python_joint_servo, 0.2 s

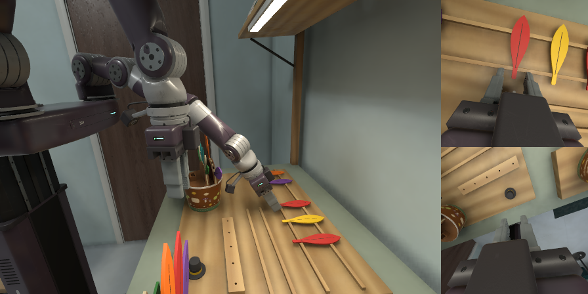R joints 12 24 31 103 0 22 0, 399 -263 230, -1 0 -100, -22 -98 0, 24. L joints -26 98 12 20 -30 25 51, 647 -40 33, 50 -1 -86, 0 -100 1, 40. Torso joints 881. Base. Camera 474 -621 413, 2 96 -30, 100 -5 -6
right.servo_j([0.215, 0.412, 0.546, 1.803, 0.000, 0.387, 0.006])
right.gripper.move(0.024)
left.servo_j([-0.447, 1.712, 0.204, 0.354, -0.525, 0.436, 0.883])
left.gripper.move(0.040)
torso.move(0.881)
base.move(0.000, 0.000, 0.000)

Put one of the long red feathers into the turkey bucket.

left.servo_j([-0.447, 1.708, 0.208, 0.356, -0.526, 0.435, 0.884])
left.gripper.move(0.000)
